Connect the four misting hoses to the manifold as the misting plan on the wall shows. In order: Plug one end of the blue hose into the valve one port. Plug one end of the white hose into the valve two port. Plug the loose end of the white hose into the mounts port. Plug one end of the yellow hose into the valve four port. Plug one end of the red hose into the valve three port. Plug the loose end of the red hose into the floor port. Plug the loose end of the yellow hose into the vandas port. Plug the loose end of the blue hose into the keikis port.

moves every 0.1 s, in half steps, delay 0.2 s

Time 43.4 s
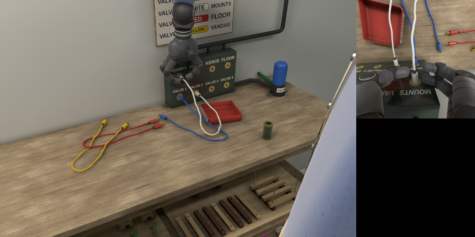C531 R502631534497599510406500466026t500475659i515523660m485524660e604511498

R516464459500506500500
R511460444498510501500
R473478440497518499500
R431504440496526495500e418508500
R400526444496528495500e377496498
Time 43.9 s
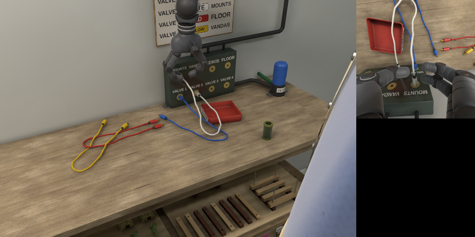C531 R500624521498600509403500477025t500475659i515523660m485523660e607508498

R393534454496526497500e374506492
R396534455496526497500e381528484
R398534454496526497500e382536477
R399534456499526498500e380534472
R400538455499524498500e383540465
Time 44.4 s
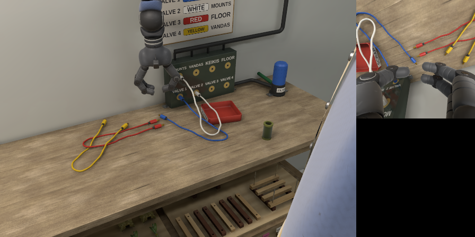C531 R471635508503600505400503503025t500475659i515523660m485523660e573511495

R399536458499524498500e384536458
R406536461499522498500e380516454
R425538470501518497500e395496453
R445536482502514499500e418506460
R471530496501510502500e452518474
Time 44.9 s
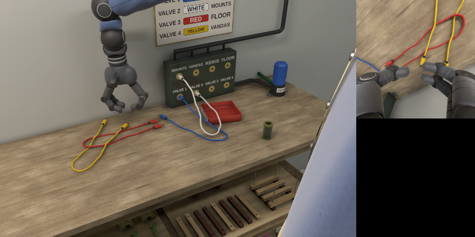C531 R448645499507600503403506522025t500476659i515523660m485523660e542516483

R493524503501504502500
R502512504
hold
hold
hold
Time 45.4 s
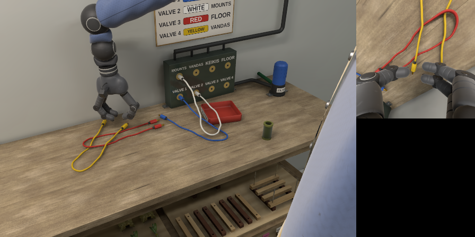C531 R444651499507600503404506526025t500476659i515523660m485523660e536519480

R499510498500500500500
R500528500498500501500
R500540500
R499540498498498501500
R500532496
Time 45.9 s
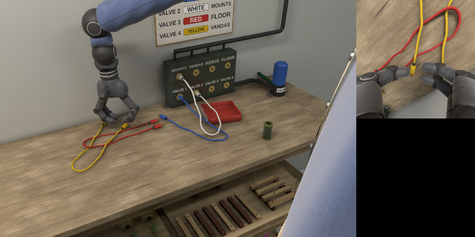C531 R444657500507600502404506526025t500476659i515523660m485523660e535523478

R501520497t500504500i500496500m500496500
R501510497t500499500i500495500m500495500
R501506497t500499500i500495500m500495500
R501502497i500495500m500495500
Ri500495500m500495500
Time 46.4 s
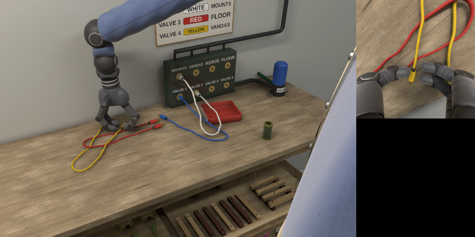C531 R444663500507600502404506526020t500476658i515519660m485518660e533527477

Ri500495500m500495500
Ri500495500m500495500
R501498497i500495500m500495500
Ri500495500m500495500
Ri500495500m500495500
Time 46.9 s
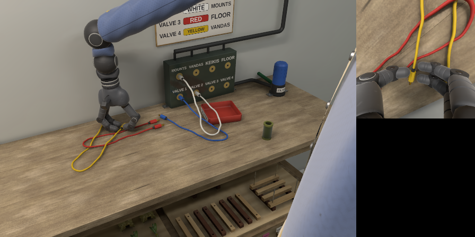C531 R444663500507600502404506526014t500476657i515512660m485512660e533527477

R503496496i500495500m500495500
Ri500495500m500495500
Ri500495500m500495500
Rt500506499i500498498m500498498
Rt500511497i500495496m500494496
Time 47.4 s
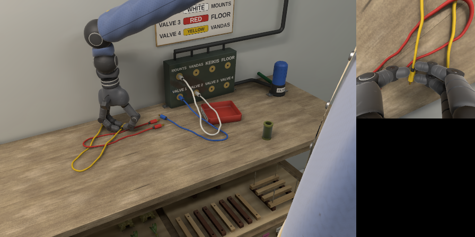C531 R444663500507600502404506526008t500476658i515506661m485506661e533527477

Rt500516494i500491494m500491494
Rt500515494i500490494m500490494
Ri500490494m500489494
Rt500514493i500490494
R500490496m500488493
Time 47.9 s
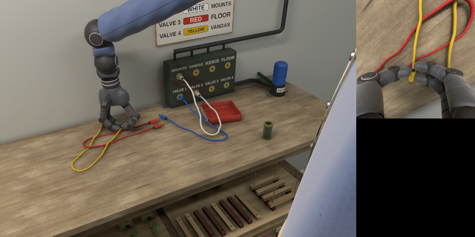C531 R444662500507600502404506526004t500479658i515505660m485507661e534526477

R501476493
R503456492501496502500
R505432491501492502500e516458515
R510412489501488502500e523446520
R526402485501484502500e540440527
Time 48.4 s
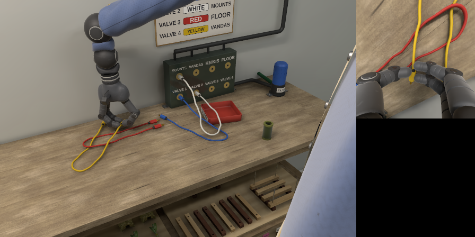C531 R445654499506600502403505523004t500480658i515505660m485507661e537520480

R552410484501482502500e561444535
R583422482501484502500e589450541
R606444480498488501500
R615458480498488501500
R622464481500488500500
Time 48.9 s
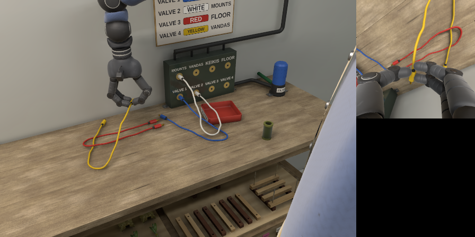C531 R462632495502600505400502509004t500480658i515505660m485507661e560505491

R621466479500490500500
R620466477499490498500e615476518
R620468477499490498500e612474510
R619470485500490500500e618482505
R624476491500488500500
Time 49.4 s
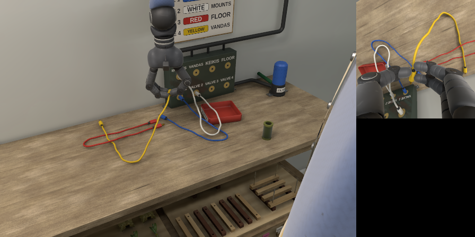C531 R499622490500600506400500497004t500480658i515505660m485507661e594498498

R624484500500486500500
R626492512500486500500
R621498521502486499500
R619506529502486499500e626510472
R615512535502484499500e624510467
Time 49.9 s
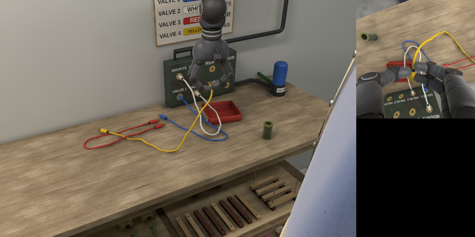C531 R530620493498600508401499485004t500480658i515505660m485507661e632498495

R612514543502482499500e615514462
R599520559503482501500e600514463
R578530578504480500500e573520471
R555538596504480500500e537514484
R528544604504480500500e504510498
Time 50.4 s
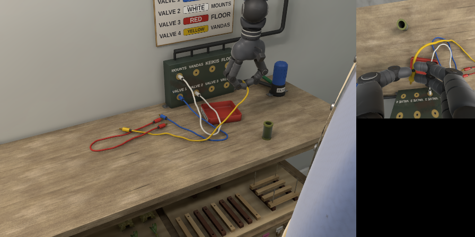C531 R559627512496599509406499466004t500480658i515505660m485507661e661501486

R509546607505480502500e482508509
R498546597505484502500
R493546586507486501500
R487546571507486501500
R481542558505490502500
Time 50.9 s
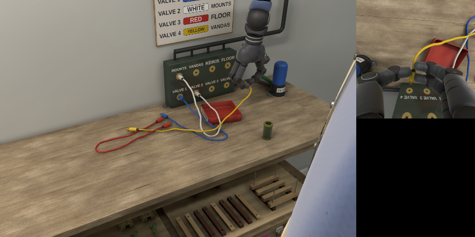C531 R561640537493599511412499452004t500480658i515505660m485507661e656504488

R477538549504492503500
R477536540503494501500
R479530535504496500500e450512515
R481520529504496500500
R486504522
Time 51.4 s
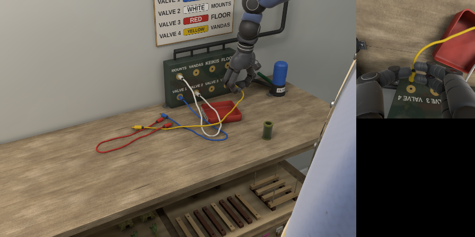C531 R556652551492599512416500446004t500480659i515505660m485507661e643508492

R492498511
R495496504
hold
R499496498
hold
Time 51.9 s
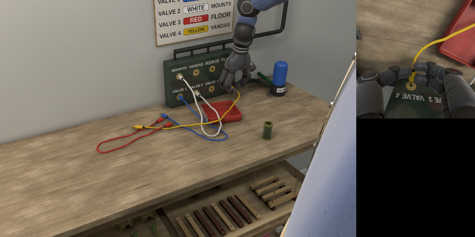C531 R554653555492599513417500445004t500480659i515504660m485507661e639508493

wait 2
R499496498498498501500
R497498499497498499500
R496498500496500497500
R496498502496500495500
R495496503496500497500
R494496505
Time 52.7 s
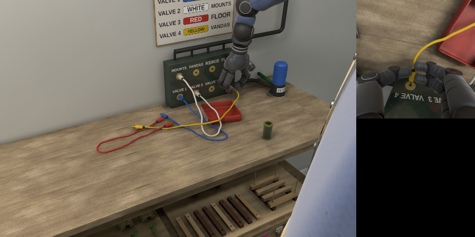C531 R553653555493599511417500444004t500480659i515504660m485507661e636508494

R498496505
R497496504
R498496501
R498496501
hold
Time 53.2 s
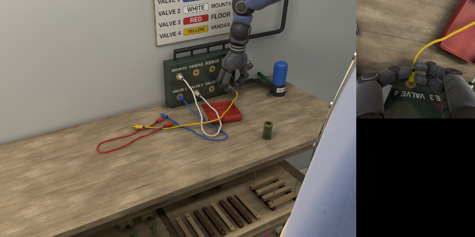C531 R552654557493599509417500444004t500480659i515504660m485507661e634509495

hold
R498494501
R497492504
R495492507500498500500
R492492511500496500500
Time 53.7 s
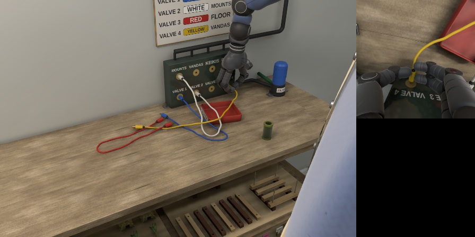C531 R552653558494599509417500444004t500480659i515504660m485507661e633509495

R491494513500496500500
R490494516503496501500
R488492521503496501500
R485492525501496502500
R487494520
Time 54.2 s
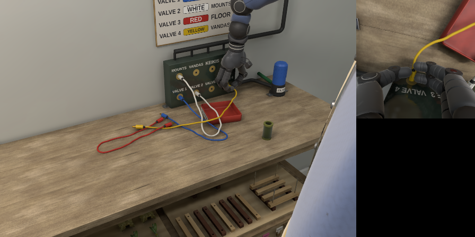C531 R551653560493599509419500442004t500480659i515504660m485507661e631509495

hold
R493494508502500499500
R497492499502502499500
R496492497
hold
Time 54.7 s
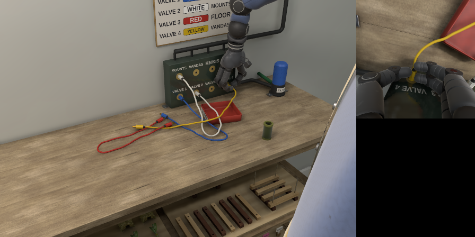C531 R551653560494599510418501442004t500480659i515505660m485507661e631509495

R497492499
hold
hold
R498494496
R499494494t500514493i500490495m500487493
Rt500510495i500497497m500494495
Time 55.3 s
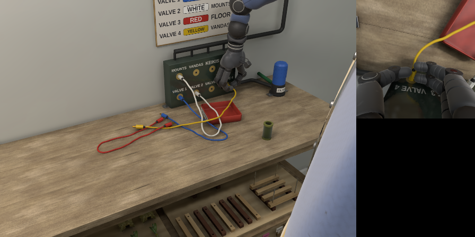C531 R551653560494599509418500442004t500480659i515505660m485507661e631509495

R500494496t500502499i500509500m500506498
R503494496t500496501i500517500m500515499
Rt500495501i500517500m500516499
R503496496t500494500i500514500
Rt500498499i500506500m500506500
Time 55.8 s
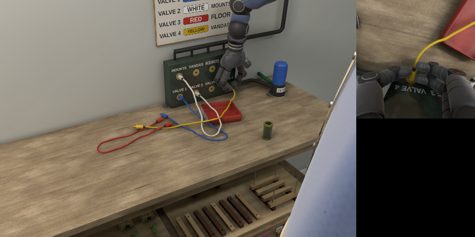C531 R551653560494599509418500442014t500479659i515515660m485515660e632509495

Ri500501500
hold
R502494495
R506486484e504492498
R511478472
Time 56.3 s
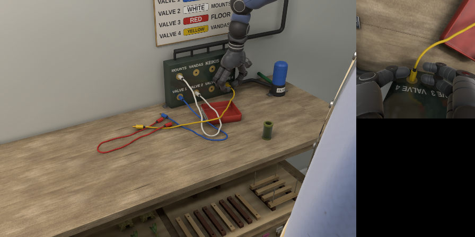C531 R551653560494599510419500442026t500475659i515523660m485523660e632509495

R518468456
R524458439498502501500
R507444432498510501500
R480430432497518499500m500499500
R453430445495524498500
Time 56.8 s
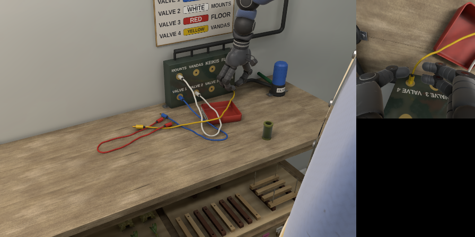C531 R556645549493599510417500444026t500475659i515523660m485524660e645504492

R431434458495530498500e456480515
R412442460495536498500e432478520
R400450459495540498500
R394464456495542498500
R391478453495544498500
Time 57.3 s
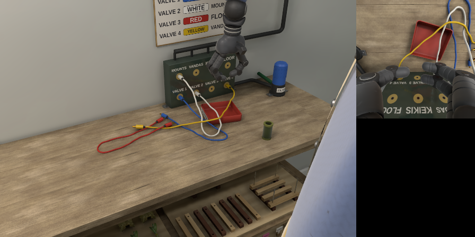C531 R539628536496600508405499469025t500475659i515523660m485523660e634499495

R391490453495546498500
R388496452496546497500e381506511
R391506453498546496500e379506507
R393518454498544496500
R399534456499542498500
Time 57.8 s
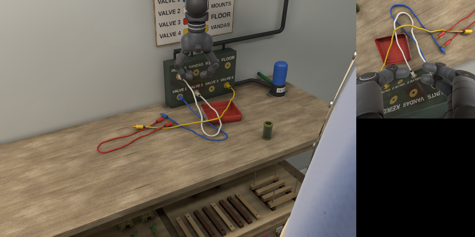C531 R508625523501600505401501512025t500475659i515523660m485523660e603500498

R405548459499538498500
R421558465499534498500
R432562471500528500500e414544484
R448558476502522499500
R462552481502516499500
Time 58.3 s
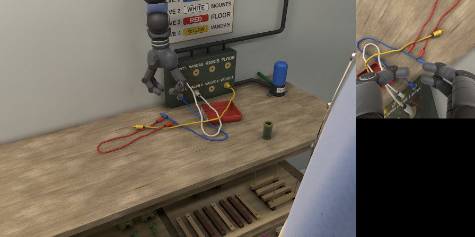C531 R483638513506600502412504547025t500475659i515523660m485523660e575511495

R481542489501508502500
R496526495
R501512497
hold
hold
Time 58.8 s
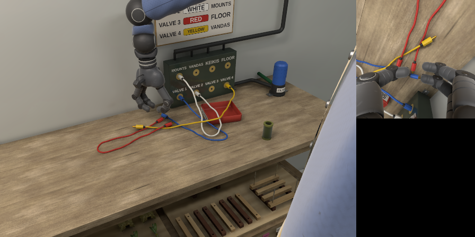C531 R476651510507600502417505556025t500475659i515523660m485523660e567518492

hold
R511500508t500498500i500502500m500502500
R520504519
R530510530502502499500
R534516534
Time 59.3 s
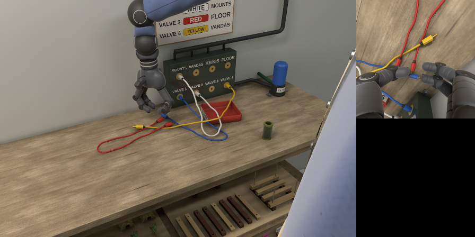C531 R477652512506600502417504556028t500474659i515524660m485524660e569518493

R525530524e499518498
R510538506500500500500e484522494
R492530488
R483516479
R479504475
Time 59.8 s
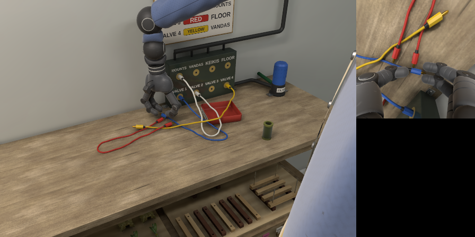C531 R482660517507600502418505556029t500473659i515525660m485524660e569522492

R480498472
R482496476
R487498482
R492498488
R497496493
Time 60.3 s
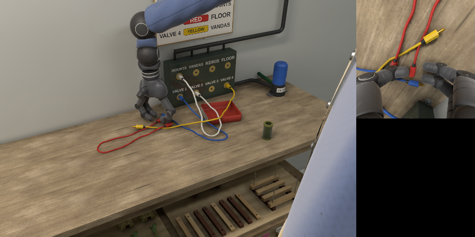C531 R477661511507600502418504556029t500473659i515525660m485525660e566524491

hold
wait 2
R500498496t500502500i500499500m500499500
R500500496t500505498i500497499m500497499
R501504497t500506500i500495500m500495500
R501508497
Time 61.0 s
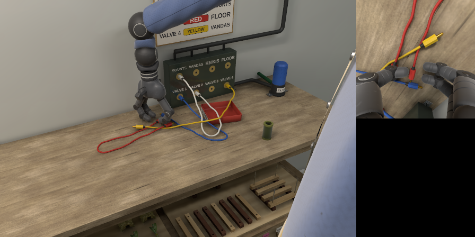C531 R476662510507600502418504556028t500474659i515525660m485524660e565524491

R501508497i500496500m500496500
R501508497t500502501i500495500m500495500
Rt500503500i500495500
R500506496i500496500m500496500
Rt500503500i500495500m500495500
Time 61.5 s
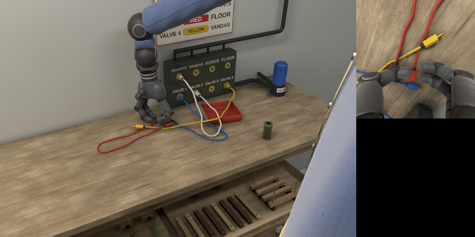C531 R476662510508600501418505556016t500480658i515518660m485518660e564525490

R501500493t500503501i500495500
Rt500497501m500495500
R500498496t500497501i500495500m500501500
Ri500495500m500501500
Ri500495500
